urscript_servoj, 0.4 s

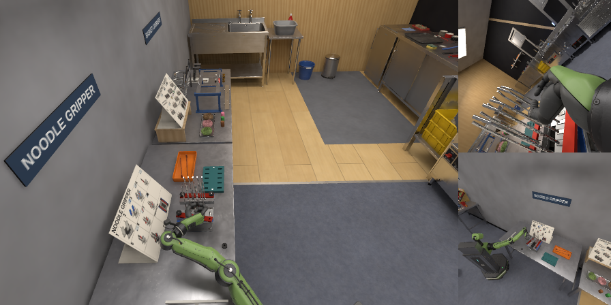R joints 7 108 41 -113 161, 44 -813 1007, -58 -81 -2, -81 58 0, 3, tips 17 34 107, 18 60 108, 7 43 74, -10 40 66. Torso joints 257. Base. Camera 324 -84 1973, -41 -64 -65, -83 55 -2
servoj([0.1158, 1.8815, 0.7180, -1.9666, 2.8036])
rq_move(248)
set_thumb([0.017, 0.034, 0.107])
set_index([0.018, 0.060, 0.108])
set_middle([0.007, 0.043, 0.074])
set_ring([-0.010, 0.040, 0.066])
set_torso([0.257])
set_base([0.000, 0.000, 0.0000])

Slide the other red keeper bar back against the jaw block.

servoj([0.1030, 1.8832, 0.7100, -1.9665, 2.8154])
set_thumb([0.017, 0.033, 0.107])
set_ring([-0.010, 0.041, 0.066])
set_base([0.000, 0.000, -0.0004])
